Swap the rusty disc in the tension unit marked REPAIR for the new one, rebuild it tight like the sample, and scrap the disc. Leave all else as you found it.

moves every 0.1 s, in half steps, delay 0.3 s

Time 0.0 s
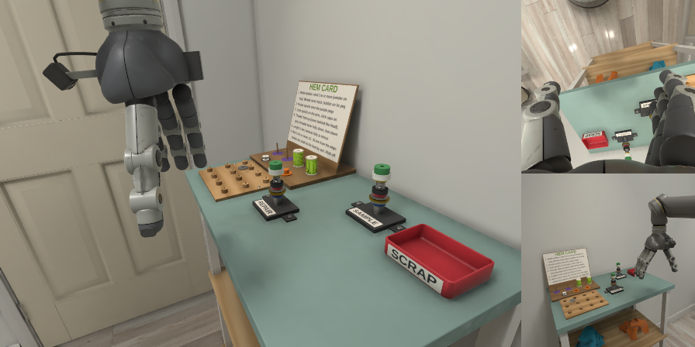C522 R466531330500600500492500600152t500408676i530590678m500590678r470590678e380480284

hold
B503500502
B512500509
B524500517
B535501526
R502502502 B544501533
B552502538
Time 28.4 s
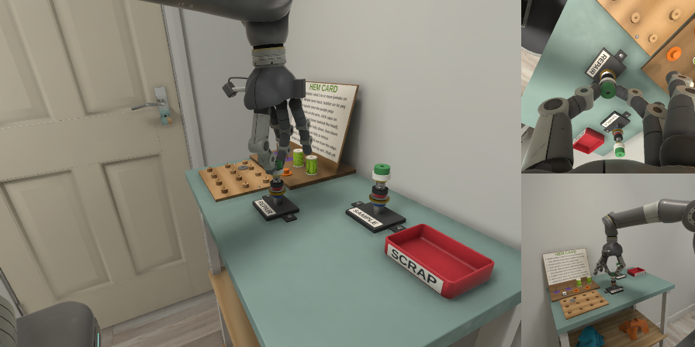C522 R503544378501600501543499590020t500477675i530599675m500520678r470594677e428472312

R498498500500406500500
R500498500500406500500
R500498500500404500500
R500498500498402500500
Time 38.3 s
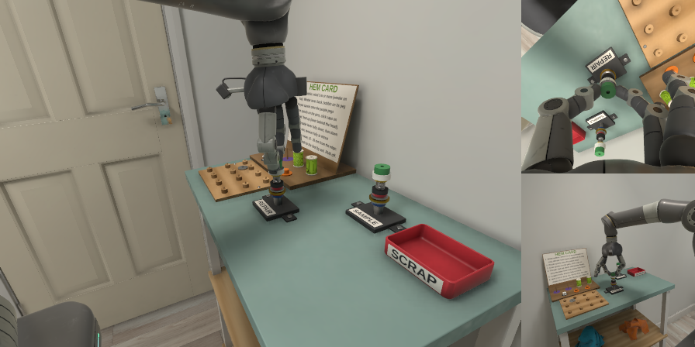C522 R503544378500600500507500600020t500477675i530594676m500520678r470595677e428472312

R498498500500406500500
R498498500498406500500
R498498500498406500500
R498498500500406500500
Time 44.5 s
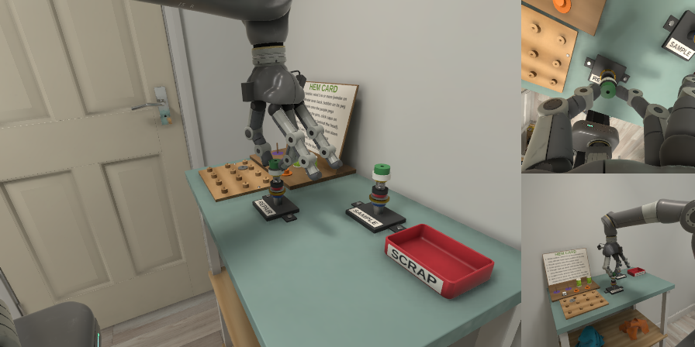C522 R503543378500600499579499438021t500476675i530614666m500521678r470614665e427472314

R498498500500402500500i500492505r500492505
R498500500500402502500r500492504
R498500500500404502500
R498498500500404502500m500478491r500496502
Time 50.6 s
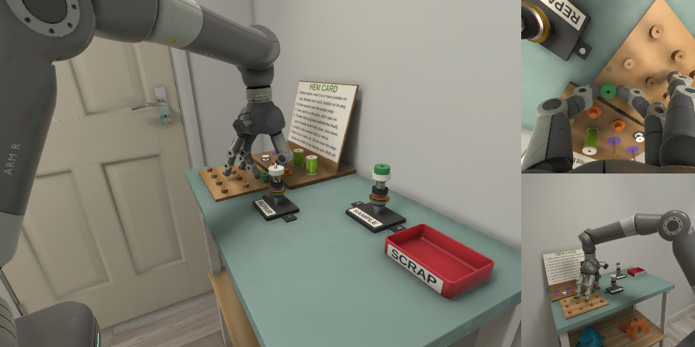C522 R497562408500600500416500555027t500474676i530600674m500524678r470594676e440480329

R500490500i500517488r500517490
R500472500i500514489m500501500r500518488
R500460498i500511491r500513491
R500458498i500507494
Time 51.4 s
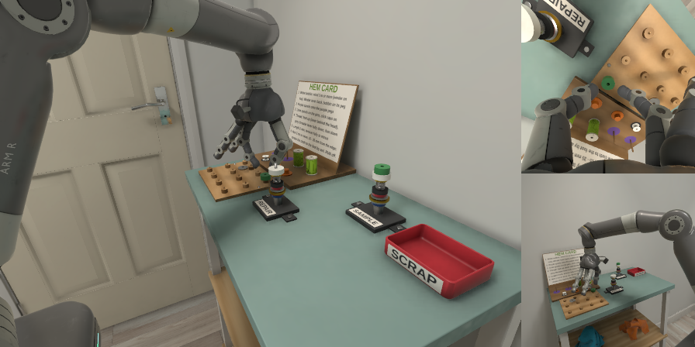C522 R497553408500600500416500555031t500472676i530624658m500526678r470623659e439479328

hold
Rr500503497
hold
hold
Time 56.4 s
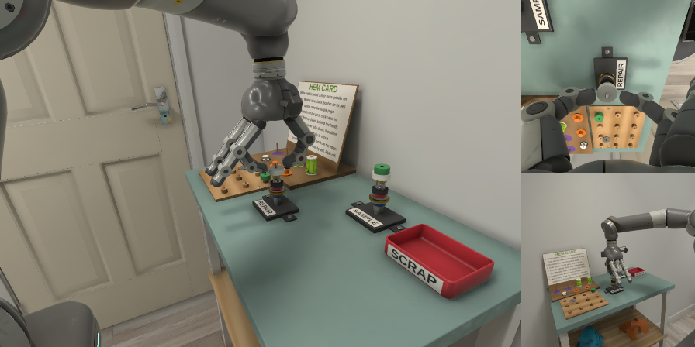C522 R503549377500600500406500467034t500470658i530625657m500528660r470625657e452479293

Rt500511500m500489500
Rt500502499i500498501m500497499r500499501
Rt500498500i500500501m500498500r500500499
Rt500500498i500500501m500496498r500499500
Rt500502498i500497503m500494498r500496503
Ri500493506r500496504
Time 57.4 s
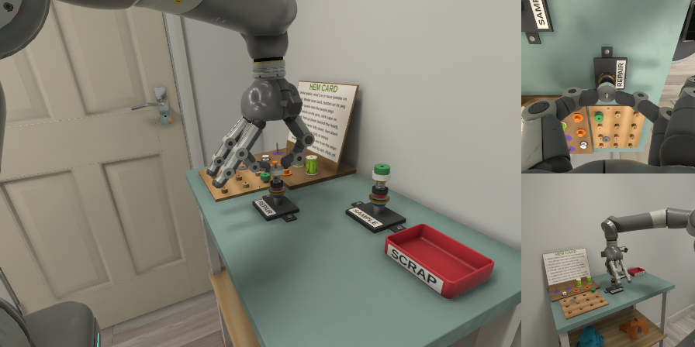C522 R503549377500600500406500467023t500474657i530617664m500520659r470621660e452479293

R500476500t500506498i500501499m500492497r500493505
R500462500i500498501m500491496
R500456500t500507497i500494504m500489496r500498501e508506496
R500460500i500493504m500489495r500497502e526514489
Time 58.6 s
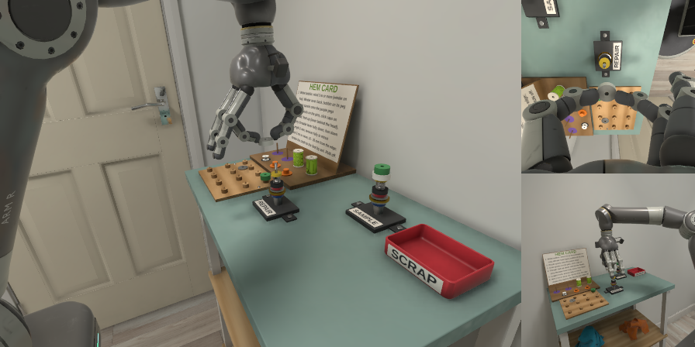C522 R495535389500600500406500467022t500474659i530602673m500520660r470602673e458482301

R455548572e518522547
R464570557e523524535
R479588537e531524517
R489592518e532524503
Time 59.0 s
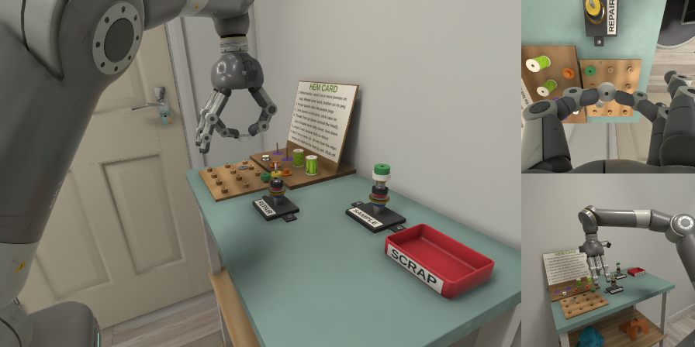C522 R484539408500600499406500467022t500474659i530596676m500520660r470596675e461487314

R496576504e526520495
R500552498e520514491
R500524498
hold
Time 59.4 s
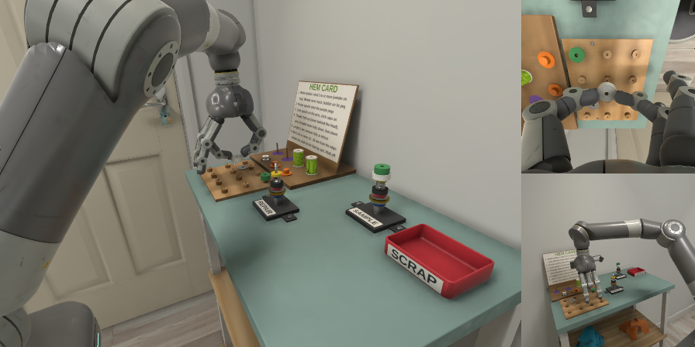C522 R479558415500600499406500467022t500474659i530595676m500520660r470595676e467492317

R500500500
hold
hold
R500504498
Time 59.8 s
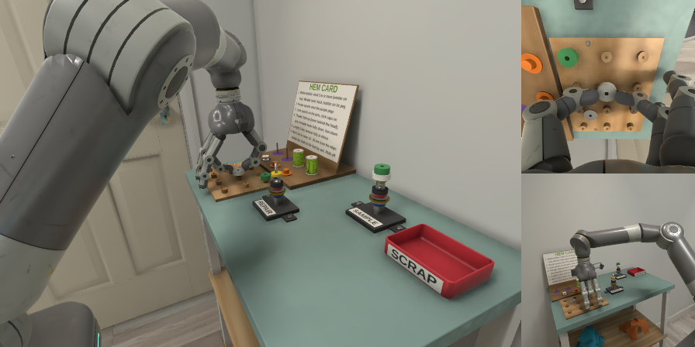C522 R479563415500600500406500467022t500474659i530595676m500520660r470595676e468493316

R500506498
R500508500
R500508500
hold
hold
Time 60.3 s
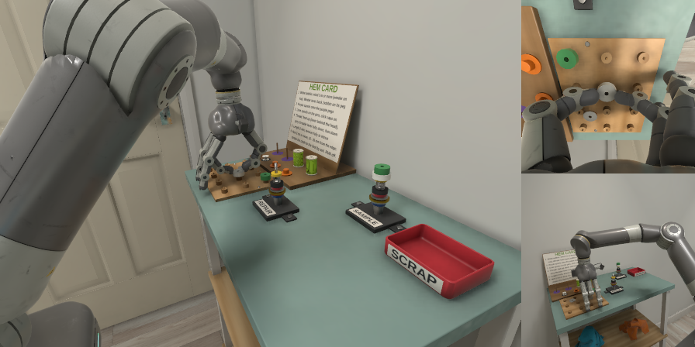C522 R479564415500600500406500466022t500474659i530595676m500520660r470595676e469493316

hold
Rt500505497m500492496
Rt500499500m500499500
Rt500498500m500501500
Rt500497500m500503500
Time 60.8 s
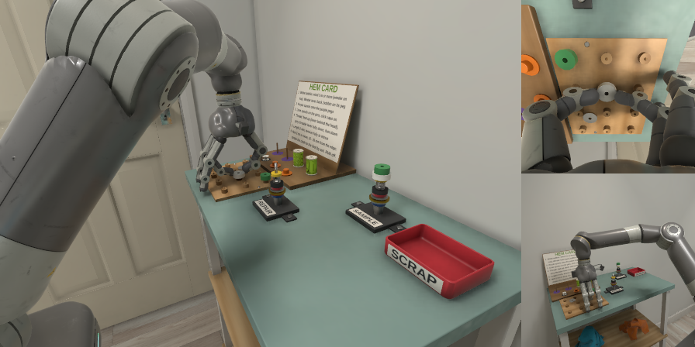C522 R479565415500600500406500466022t500474659i530595676m500520660r470595676e469493316

Rt500499500i500504498m500504500r500504498
Rt500501500i500515492r500515492
R500488500i500517491r500517491
R500468500i500516490r500516490
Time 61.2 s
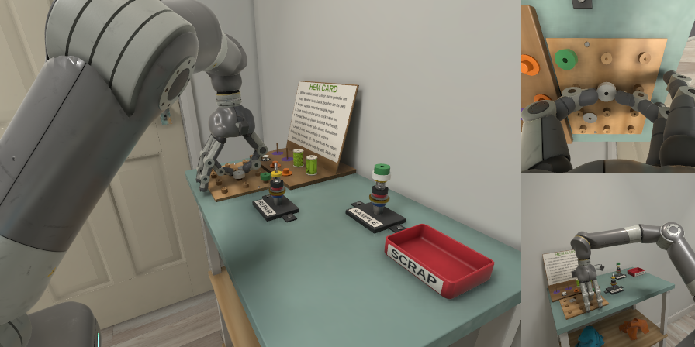C522 R479565415500600500406500466025t500472659i530595676m500521660r470595676e469493316

R504440494500502500500t500501500i500514490r500515489
R511416482500504500500i500512491r500511491
R524412461500506500500r500508494
R538426440498512500500i500504497e478476459
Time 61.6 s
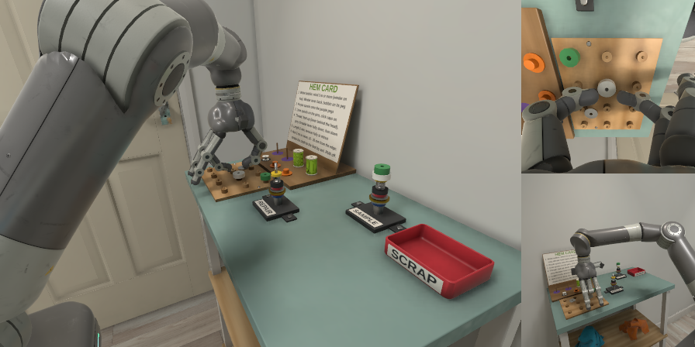C522 R479557414500600500406500467026t500474658i530616664m500523660r470617664e466491316

R551454422498516500500
R558480410498516500500
R558492406498516500500i500501499r500502498
R558498406498518500500r500502498e485488437
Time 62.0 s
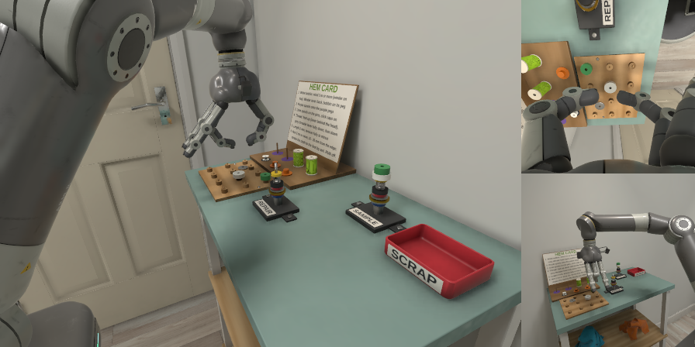C522 R487542402500600500403500475026t500474658i530624658m500523660r470623658e461485307

R551512420500516500500i500502498
R540534440500512500500
R523546463498508500500r500503497
R509548486
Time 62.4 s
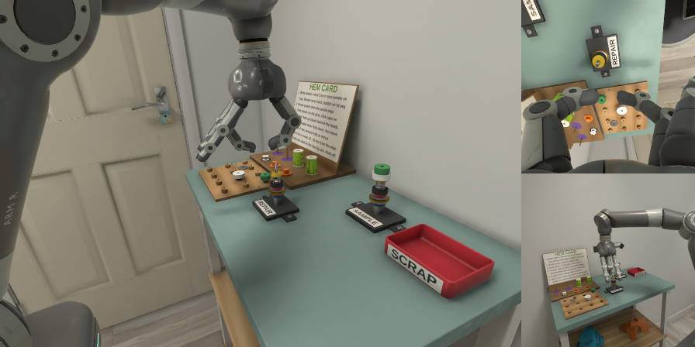C522 R500542382500600501401500487026t500474658i530623659m500523660r470623659e457482293

R502536496
Ri500503497
hold
hold
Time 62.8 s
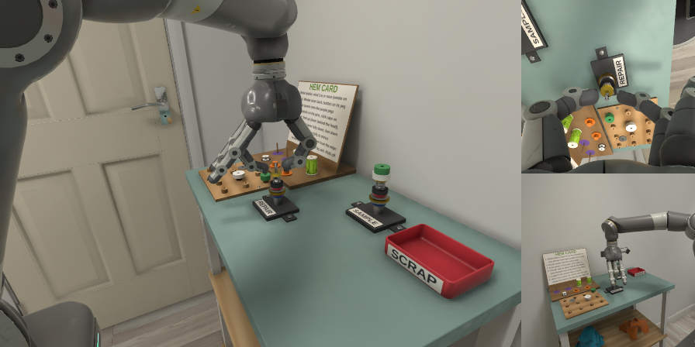C522 R503551377500600500400500490026t500474658i530623659m500523660r470623659e459483289

R500500502
Rt500505500i500502498m500495500r500502498
hold
Rt500505500m500495500
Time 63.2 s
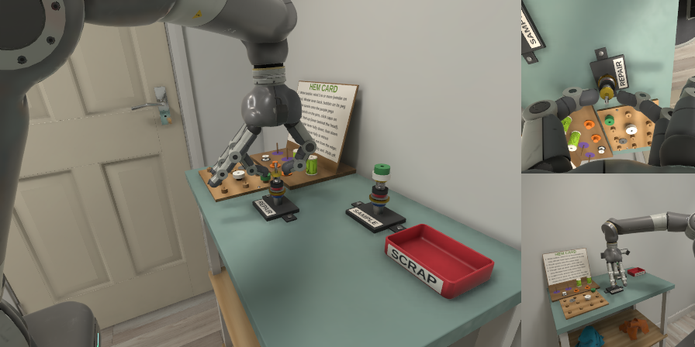C522 R503551377500600500400500490026t500474658i530622659m500523660r470623659e459483289

Rt500504500m500495500
Rm500495500
Rt500499499m500499499
Rt500502497i500502498m500495497r500502498
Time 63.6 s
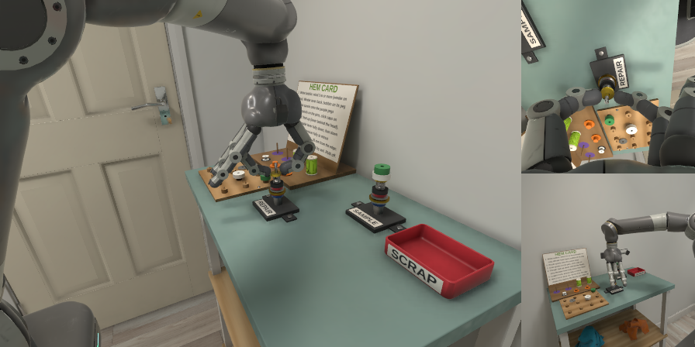C522 R503551378500600500400500490015t500479659i530621660m500518660r470622660e459483289

Ri500499500r500499500
R500500500t500503498i500499501r500499501
R500496500i500499500m500495498r500499500
R500480500t500504499i500500499m500494498r500500499
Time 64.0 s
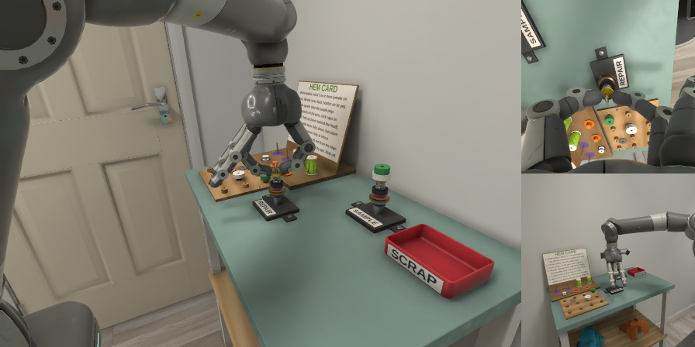C522 R503551378500600500400500490014t500479657i530620661m500516659r470620661e459483289

R500458500i500498501m500493497r500498501
R500450500t500505498i500492506m500492497r500492506
R500456500t500506497i500493505m500491496r500493505
R498462502t500507497i500492505m500490496r500492505
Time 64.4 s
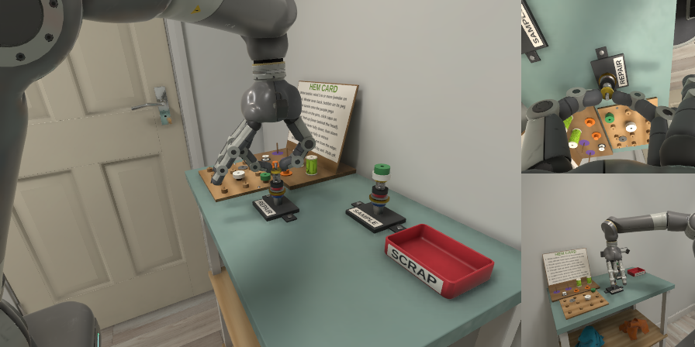C522 R503548378500600500400500490013t500479658i530617663m500516660r470617663e458483289

R490466510i500494504m500490495r500493504
R475476531t500508496i500494504m500488494r500493504
R454490556t500509495i500494504m500487493r500494504e507504534
R439498575
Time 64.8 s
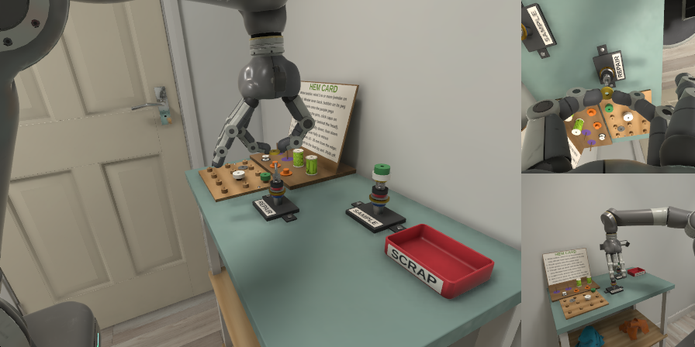C522 R502538379500600500400500490013t500479658i530608669m500516660r470608669e455480292

R433500583t500510495i500496502m500486492r500495502
R429500585i500497502m500485492r500495502
R429500583i500496502r500495502
R431500583e509516562
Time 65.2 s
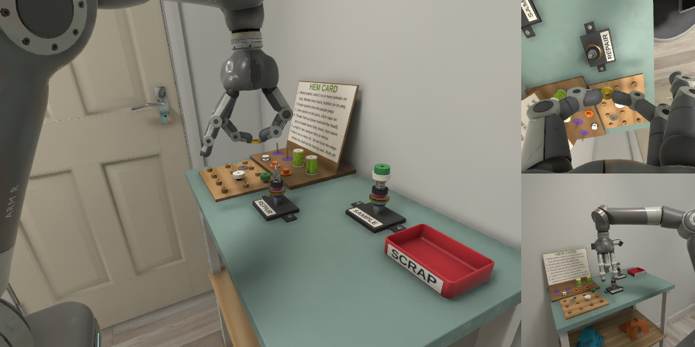C522 R490536394500600500400500490013t500479658i530602673m500516660r470601673e456481302

R431500583
R433508583i500498501r500498501
R433516583
R437534577
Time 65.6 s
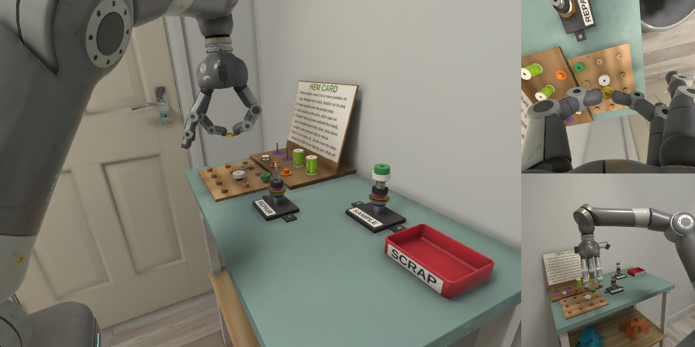C522 R476536410500600499400500490013t500479659i530598675m500516660r470597675e457483313

R445556566e512530554
R458576552
R475594535
R485588517
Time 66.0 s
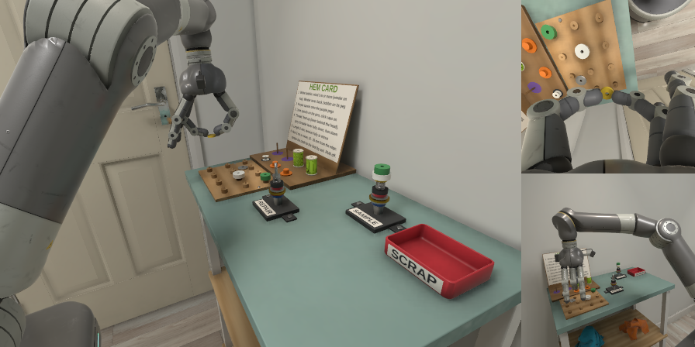C522 R460544429500600499400500490013t500479659i530597676m500516660r470595676e457490332

R494566504
R500540500
hold
R502502500
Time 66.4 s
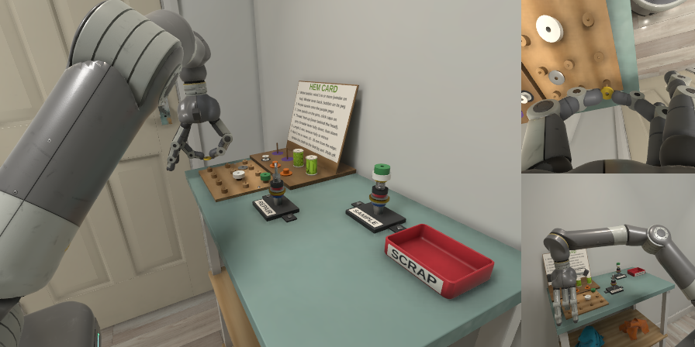C522 R456562434501600499400500490013t500479659i530597676m500515660r470595676e461495336

hold
hold
R500504498
R502508498e510508500
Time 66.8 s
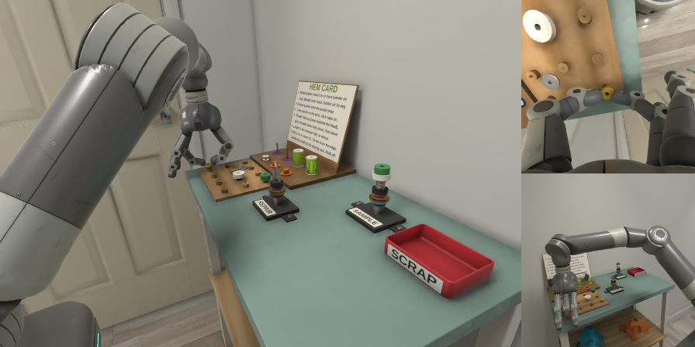C522 R456564434500600500400500490013t500479659i530597676m500515660r470595676e462496336

R502510500
R500510500
hold
hold
hold
